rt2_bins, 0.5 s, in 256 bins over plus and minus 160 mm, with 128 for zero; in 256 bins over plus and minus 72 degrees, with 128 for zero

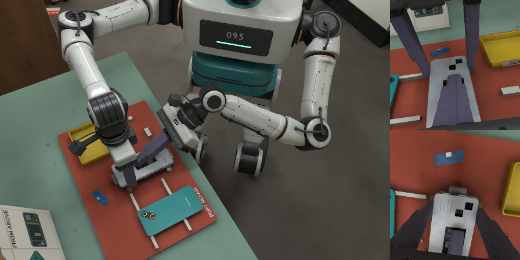R 549 -205 46, 0 0 -100, -74 -67 0, 73. L 514 -180 46, 56 -63 -54, -75 -67 0, 0. Camera 931 60 870, -55 -12 -83, -23 97 1

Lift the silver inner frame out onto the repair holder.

0 128 128 130 128 128 128 132 128 128 127 128 128 128 255
